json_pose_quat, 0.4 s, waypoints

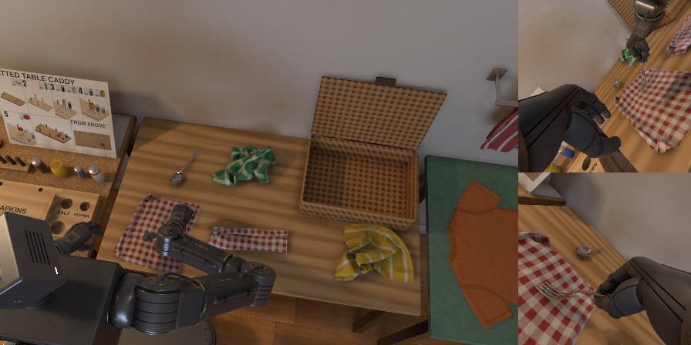R 417 -111 78, 19 0 -98, 98 2 19, 0, tips 13 38 103, 18 44 106, 4 41 105, -10 38 102, -23 40 92. L 282 121 146, 25 -11 -96, -88 39 -27, 29, tips 13 -18 104, 18 -60 105, 3 -60 106, -10 -60 103, -23 -62 92. Base. Camera -51 -435 1420, 45 6 -89, 15 -99 1
{"right": {"position": [0.417, -0.111, 0.078], "rotation": [0.070, 0.698, 0.710, 0.068], "gripper": 0.000, "thumb": [0.013, 0.038, 0.103], "index": [0.018, 0.044, 0.106], "middle": [0.004, 0.041, 0.105], "ring": [-0.010, 0.038, 0.102], "little": [-0.023, 0.040, 0.092]}, "left": {"position": [0.282, 0.121, 0.146], "rotation": [0.076, -0.540, 0.831, -0.113], "gripper": 0.029, "thumb": [0.013, -0.018, 0.104], "index": [0.018, -0.060, 0.105], "middle": [0.003, -0.060, 0.106], "ring": [-0.010, -0.060, 0.103], "little": [-0.023, -0.062, 0.092]}, "base": [0.000, 0.000, 0.000]}

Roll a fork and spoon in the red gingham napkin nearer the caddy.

{"right": {"position": [0.377, -0.057, 0.067], "rotation": [0.075, 0.701, 0.705, 0.072], "thumb": [0.014, 0.042, 0.101], "index": [0.018, 0.038, 0.103], "middle": [0.004, 0.040, 0.104], "ring": [-0.010, 0.039, 0.102]}, "left": {"position": [0.282, 0.120, 0.146], "rotation": [0.077, -0.541, 0.830, -0.115], "middle": [0.003, -0.061, 0.105], "ring": [-0.010, -0.061, 0.103], "little": [-0.024, -0.062, 0.092]}}
